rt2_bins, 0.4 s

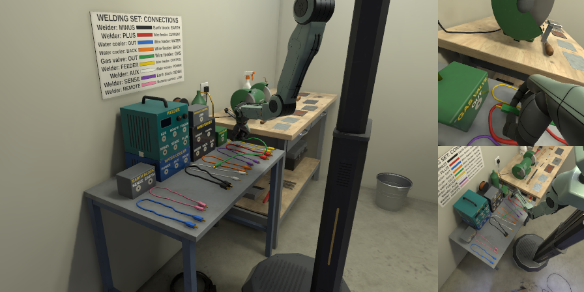R 540 -351 837, 36 14 -92, -15 -97 -21, 3, tips 21 40 128, 24 69 130, 8 54 75, -13 51 67. Base. Camera -163 1213 1480, 43 -83 -37, -89 -46 0

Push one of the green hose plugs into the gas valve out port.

0 143 126 123 128 128 128 255 128 128 128 128 128 128 128 128 128 128 128 128 128 128 128
